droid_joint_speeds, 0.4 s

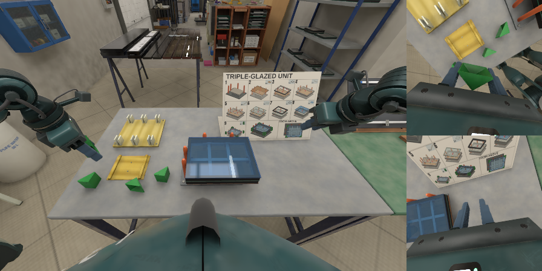R joints 83 81 -75 127 -109 74 48, 448 -329 251, 53 1 -85, 0 -100 -1, 24. L joints 40 72 -27 122 -94 98 -4, 385 324 215, 13 -13 -98, -71 -71 0, 58. Torso joints 467. Base. Head 0 45. Camera 111 0 548, 71 0 -71, 0 -100 0

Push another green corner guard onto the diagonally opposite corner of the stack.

[-0.04, -0.49, -0.01, 0.08, -0.09, 0.29, 0.30, 0.78, -0.17, 0.27, 0.09, -0.14, 0.12, -0.18, -0.31, 0.59, 0.000, 0.000, 0.000, 0.000, 0.00, 0.00]
